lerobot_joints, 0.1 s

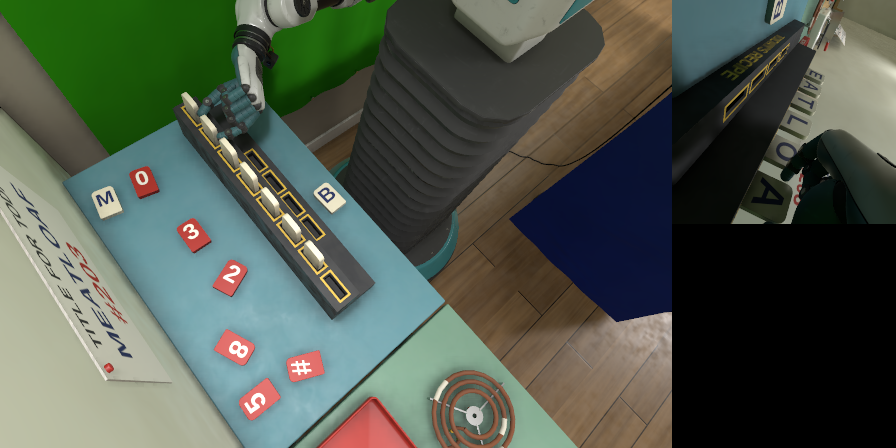R joints -11 24 127 59 -42 -113, 476 -197 119, 96 -1 -30, 1 100 -1, 28, tips 15 17 124, 15 76 125, 6 43 68, -10 41 59, -22 40 53. Torso joints 354. Base. Camera 646 235 738, -32 -22 -92, -76 64 11
{"j1.pos": -10.6, "j2.pos": 23.5, "j3.pos": 126.5, "j4.pos": 59.3, "j5.pos": -41.7, "j6.pos": -112.9, "grip.pos": 29, "thumb_x.pos": 14.5, "thumb_y.pos": 17.0, "thumb_z.pos": 124.5, "index_x.pos": 14.6, "index_y.pos": 76.0, "index_z.pos": 125.4, "middle_x.pos": 6.4, "middle_y.pos": 43.5, "middle_z.pos": 67.8, "ring_x.pos": -9.7, "ring_y.pos": 40.8, "ring_z.pos": 58.9, "little_x.pos": -21.5, "little_y.pos": 40.3, "little_z.pos": 53.5, "t1.pos": 354.4, "forward.pos": 0.0, "left.pos": 0.0, "turn_left.pos": 0.0}

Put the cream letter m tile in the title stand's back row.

{"j1.pos": -12.7, "j2.pos": 24.9, "j3.pos": 130.1, "j4.pos": 57.2, "j5.pos": -40.6, "j6.pos": -109.1, "grip.pos": 30, "thumb_x.pos": 14.7, "thumb_y.pos": 17.2, "thumb_z.pos": 124.5, "index_x.pos": 14.6, "index_y.pos": 76.2, "index_z.pos": 125.5, "middle_x.pos": 6.4, "middle_y.pos": 43.5, "middle_z.pos": 73.2, "ring_x.pos": -9.7, "ring_y.pos": 39.9, "ring_z.pos": 63.9, "little_x.pos": -21.2, "little_y.pos": 39.0, "little_z.pos": 57.2, "t1.pos": 354.4, "forward.pos": 0.0, "left.pos": 0.0, "turn_left.pos": 0.0}
